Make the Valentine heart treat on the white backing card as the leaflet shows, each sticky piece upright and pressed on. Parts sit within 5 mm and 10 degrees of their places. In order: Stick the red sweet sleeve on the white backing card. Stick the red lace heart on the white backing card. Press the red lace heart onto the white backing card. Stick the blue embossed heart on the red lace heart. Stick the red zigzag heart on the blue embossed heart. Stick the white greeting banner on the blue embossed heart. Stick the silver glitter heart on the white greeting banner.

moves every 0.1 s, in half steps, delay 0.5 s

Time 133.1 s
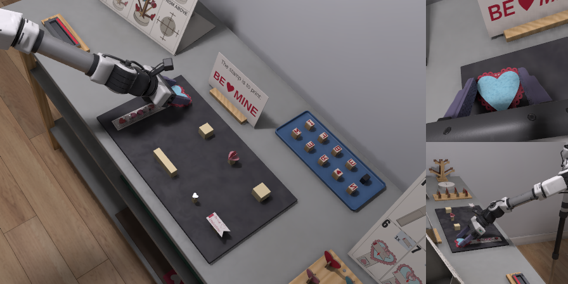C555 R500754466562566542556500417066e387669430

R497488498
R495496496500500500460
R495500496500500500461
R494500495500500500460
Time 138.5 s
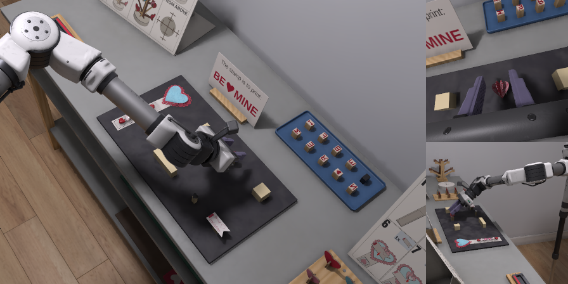C555 R538745414560565546561500421031e427672422

hold
hold
hold
hold
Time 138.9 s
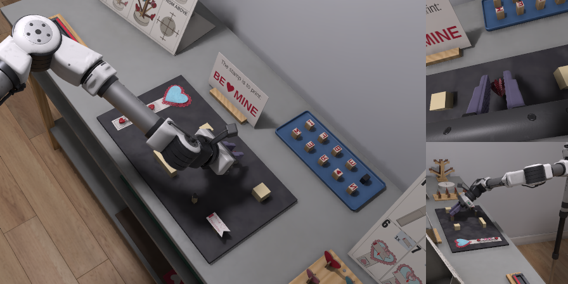C555 R538747414560565547561500421022e428673422

R499484502
R495470504
R479464522e473468510
R462470541500502500500e450464518
R443480560e428470524
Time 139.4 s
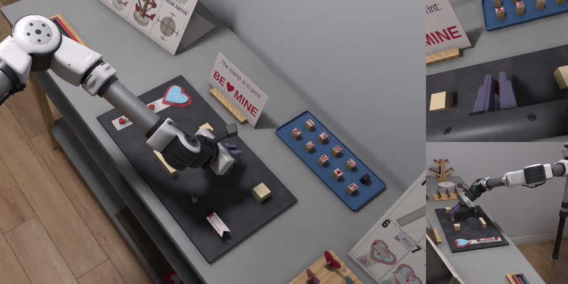C555 R538747414560565547561500421009e428673422

R431494571500502500500e418480524
R427500578500502500500e409482522
R426500580500502500500e411482516
R425500579500504500500e412486512
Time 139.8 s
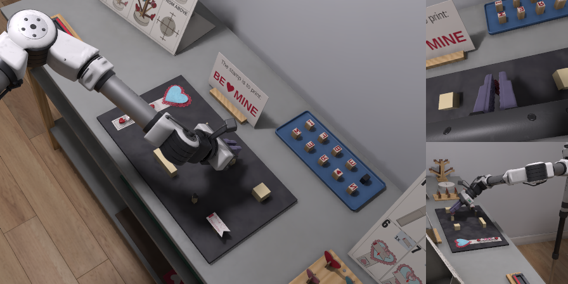C555 R536742415560565547561500421009e425669423

R425502579e412486507
R426506580500502500500e419486502
R429512577500502500500e427488498
R434518568
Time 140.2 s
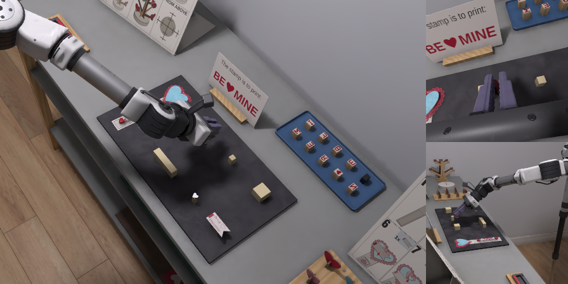C555 R522739430561565546560500420009e408664428

R443522560500502500500
R459520542
R477512525
R490506510
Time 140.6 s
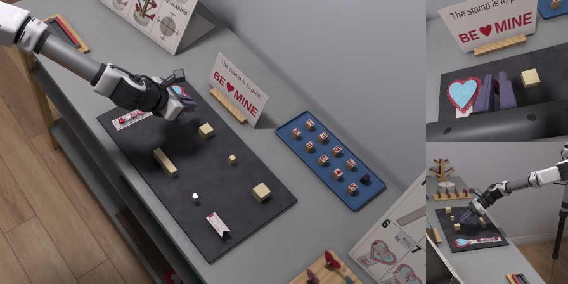C555 R506740447562565544558500419009e390661429

hold
R499500502
hold
R502500501e510492500
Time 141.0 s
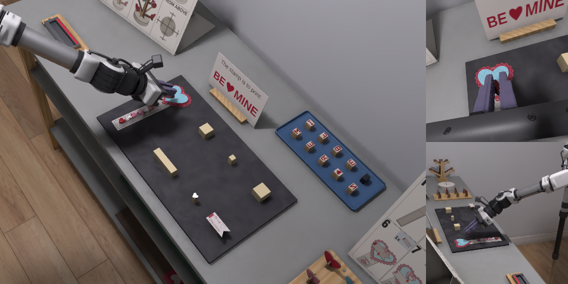C555 R494744459563565543557500418009e378662429

R514504508e519494501
R527508517
R537518525497502500500
R540526527
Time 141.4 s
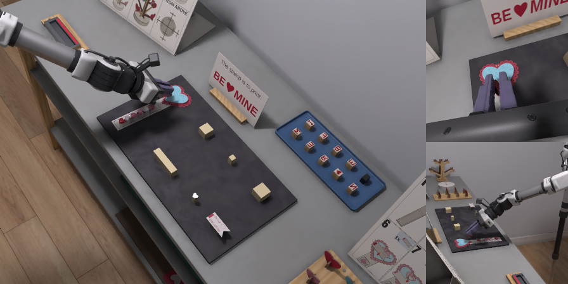C555 R493744460563565543557500418009e377663429

R527528517500502500500
R511526506
R502518501
R500512500
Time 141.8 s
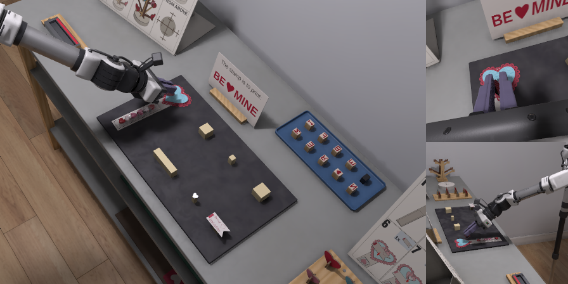C555 R495745462563565543557500418009e381662429

hold
hold
R499508502
R499504502499500502511
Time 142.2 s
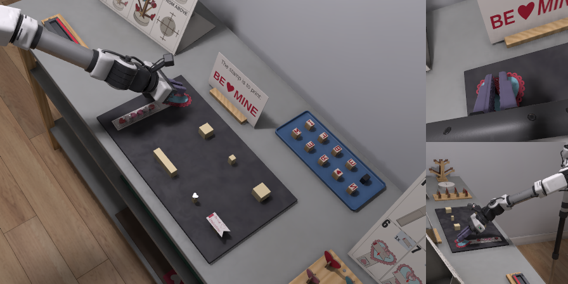C555 R501751466563565542556500417009e387667430

hold
hold
hold
hold
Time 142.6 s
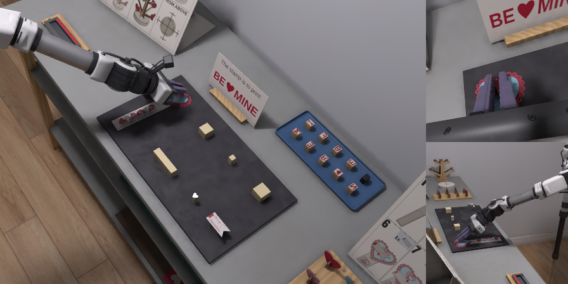C555 R501751466563565542556500417009e387669430

hold
hold
hold
hold
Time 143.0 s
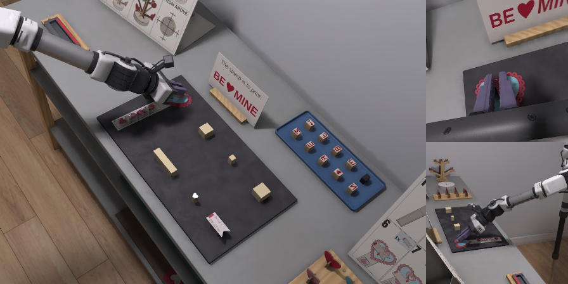C555 R501751466563565542556500417013e387669430

R500486500e504480498
R500468497500500500507e505468496
R504450488e500452493
R506444475500498500515e502448491
R515454449
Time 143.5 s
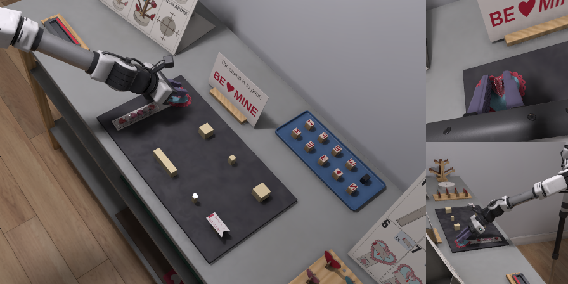C555 R501752466563565542556500417020e387668430

R523476422499498502520
R527492406e520502500
R526498400499498502510e530504500
R528500399e537508500
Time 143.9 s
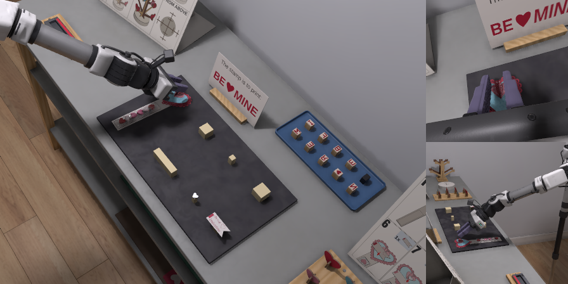C555 R502744465563565542556500417020e387662429

R528500399499498502509e542512501
R529500397e551514498
R529500397499498502509e558512496
R528500399e563512492
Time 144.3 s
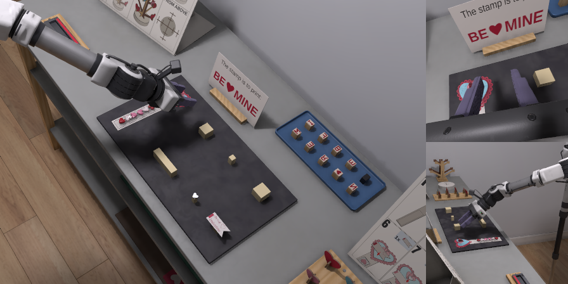C555 R506739448562566543557500418051e390658429

R528500399500498500506e568512488
R528500399502498501500e577514483
R528500399500498503500e581514478
R528500399499498502500e578514475
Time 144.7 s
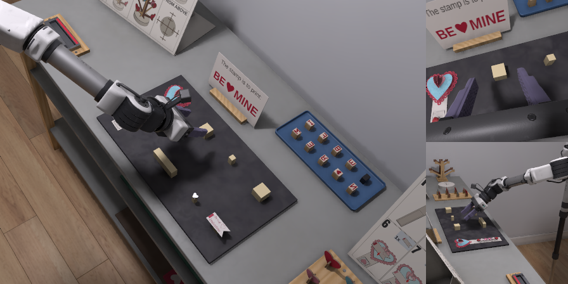C555 R512739426561567543558499419070e399661428

R526500397e580514469
R526502397499498502500
R528504399
R526508407
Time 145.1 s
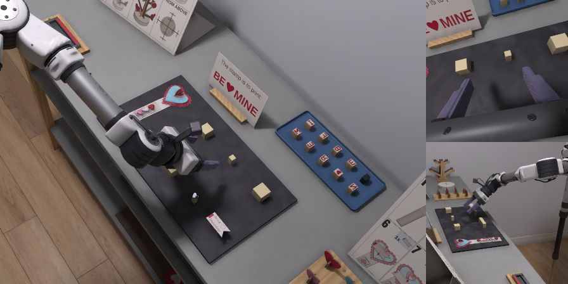C555 R519739404560567544559500420078e413663426

R521508424
R515506446500498500500
R509502467e528502479
R505502484
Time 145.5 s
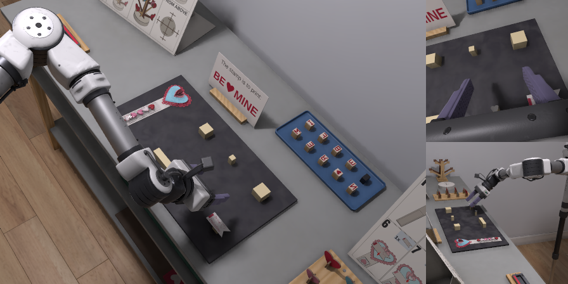C555 R524739382559568544561500420078e431666420

hold
hold
hold
R505510504499500502494
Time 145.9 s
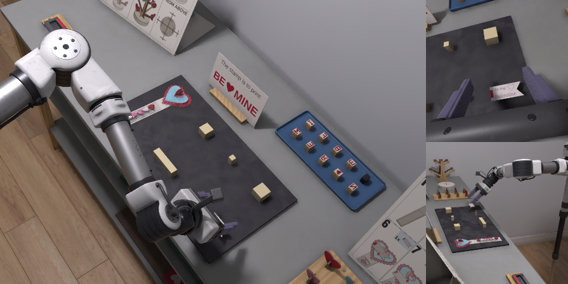C555 R529741368558568545561500421078e444671411

R508522506499500502492
R506534505
R505538504
R503530502
R500518500
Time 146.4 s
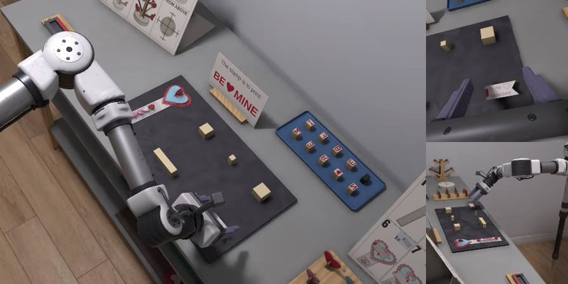C555 R529741366558568545561500421078e446671410

hold
R500502500
R500500500500500500483
hold
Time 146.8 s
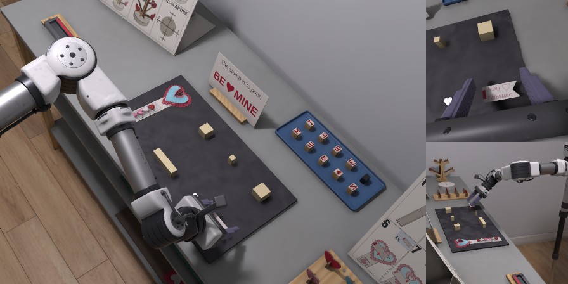C555 R530747368558568545561500421070e447675409

hold
hold
hold
hold
hold
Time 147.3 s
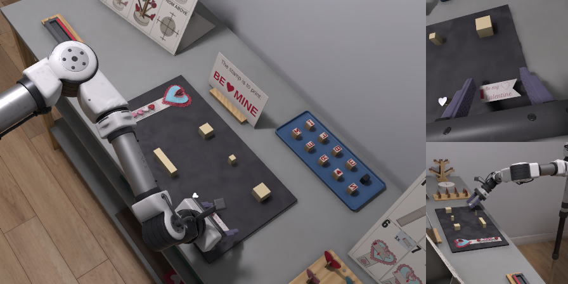C555 R530750368558568545561500421070e447676409

hold
R502484501
R499466504
R493454520500502500500e480462513
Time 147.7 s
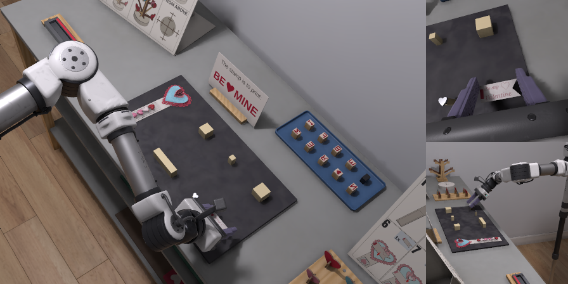C555 R530749368558568545561500421058e447676409

R483454540
R472468569500502500500
R463486590500502500500
R460498602500502500500e410480548
R460500605e405480544
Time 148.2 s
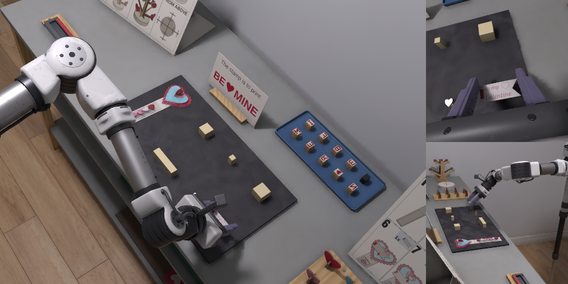C555 R530745368558568544561500421058e446674410

R458500604500502500500e407480535
R457500605500502500500e407478528
R458500604500502500500e405478524
R458500604500502500500e410484518
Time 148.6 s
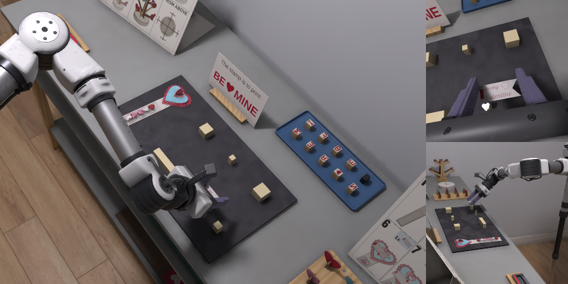C555 R524739384559568544560500420058e434667418

R458500604500502500500e417484511
R458502604500502500500e421482506
R458502604e426480503
R458500604500502500500e434482498
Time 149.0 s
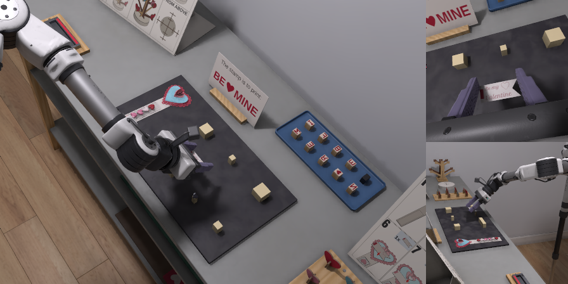C555 R515739406559568543559500419058e414663426

R458508604e441492499
R459518599501502498500e454498498
R465528588
R469534576500502500500
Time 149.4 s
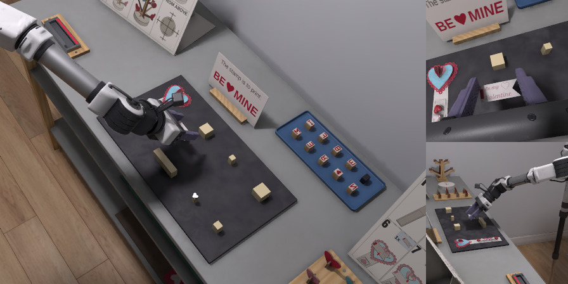C555 R505740428560568542557500418058e396659428

R477530555
R486518532
R495508514500500500500
hold
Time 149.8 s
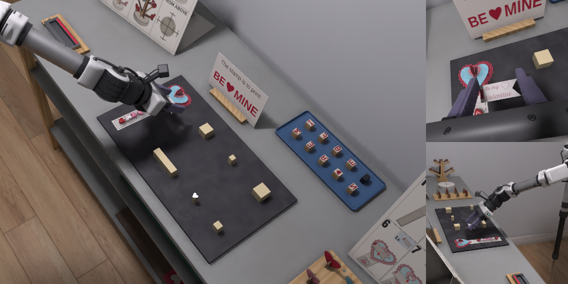C555 R497742450561568541556500417058e384657428

hold
hold
R508506506e512502501
R519512511e518508503
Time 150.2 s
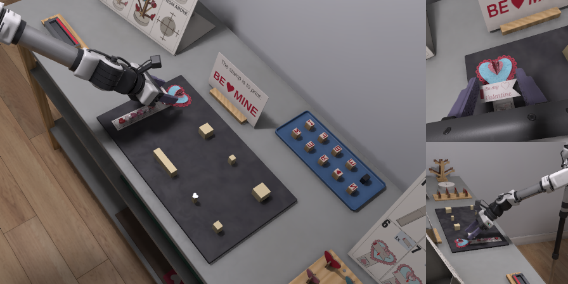C555 R492747460561568540555500417058e380660429

R519524511501498498500e521522505
R513530510e515534506
R508526506
R503514502500500500511
hold
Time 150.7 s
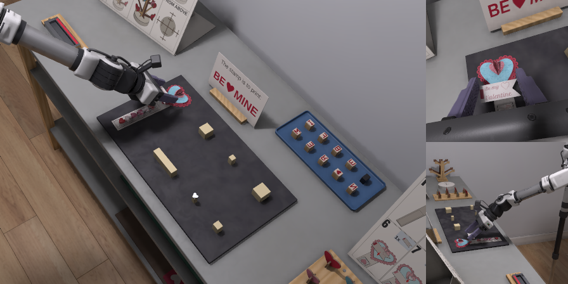C555 R493748461561568540555500417058e381661429

hold
hold
R500502500
hold
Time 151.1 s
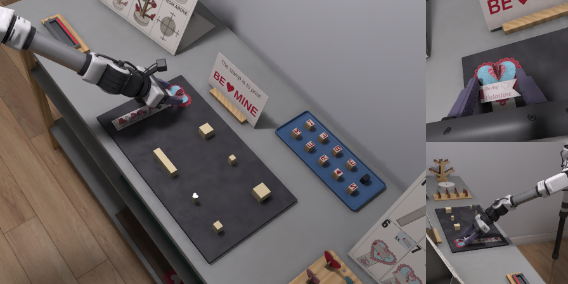C555 R496753463561568541556500417058e384666430

R500500500
hold
hold
R500490500
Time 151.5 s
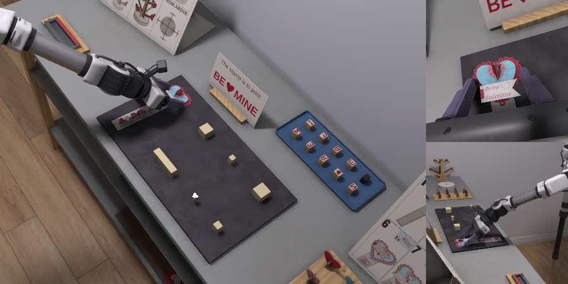C555 R496754463561568541556500417069e384667430

R500484500500500500478
R498486499
R495494496500500500460
R494500495500500500460
R494500495500500500460
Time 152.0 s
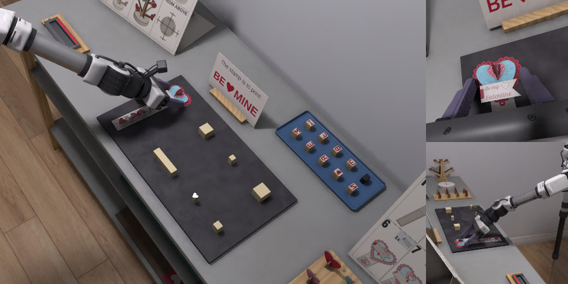C555 R496754463561568541556500417069e384667430

R494500495500500500460
R495500496500500500464
R497504498
R498508499
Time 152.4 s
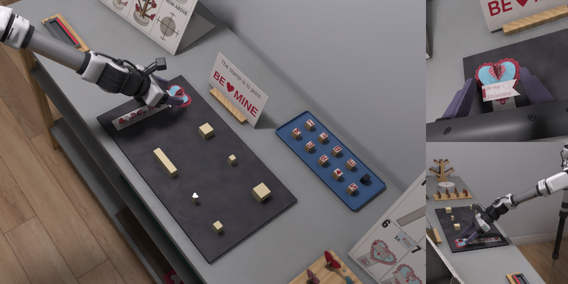C555 R495751462561568541556500417064e383665430

R500510500
R500510500
hold
hold
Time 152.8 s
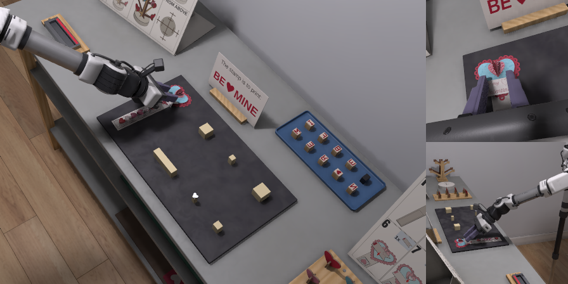C555 R494751461561568541556500417026e382665429

hold
R500490500
R501472498499500502507e504462495
R503448492e509444492
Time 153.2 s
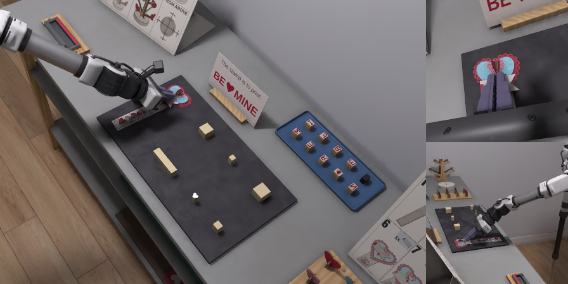C555 R494753461561568541556500417003e381667430

R505436479500500500512e504438488
R510448453500498500500e502458491
R517470426500498500508e510486497
R523488408500498500500e518506503
R525498399500498500507e529514504
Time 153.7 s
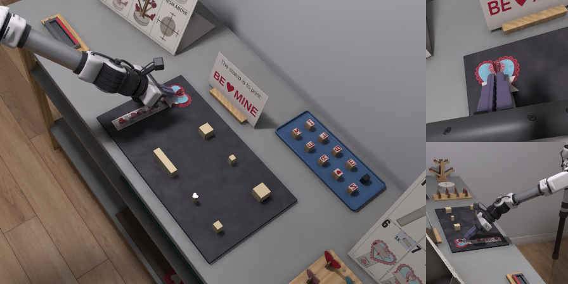C555 R494749461561568541556500417003e382664429

R526500395499498502500e539514504
R526500395499498502507e544516505
R524500396500498500500e556518502
R524502396500498500503e563518499
